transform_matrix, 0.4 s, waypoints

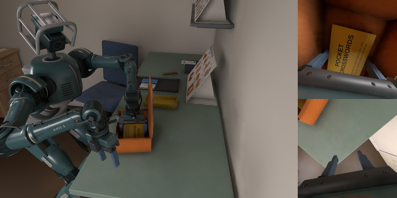R 512 -378 912, 18 3 -98, 93 -33 16, 60. L 485 -69 797, 0 0 -100, -94 -35 0, 105. Base. Camera 823 -901 1506, -26 83 -50, 96 30 0
right matrix: 0.321 0.931 0.176 0.512 0.943 -0.331 0.032 -0.378 0.088 0.156 -0.984 0.912; gripper: 0.060
left matrix: 0.347 -0.938 0.001 0.485 -0.938 -0.347 -0.003 -0.069 0.003 0.000 -1.000 0.797; gripper: 0.105
base: 0.000 0.000 0.000

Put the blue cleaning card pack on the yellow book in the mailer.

right matrix: 0.321 0.931 0.176 0.512 0.943 -0.331 0.031 -0.378 0.088 0.156 -0.984 0.912
left matrix: 0.347 -0.938 0.000 0.485 -0.938 -0.347 -0.002 -0.069 0.002 0.000 -1.000 0.808; gripper: 0.110
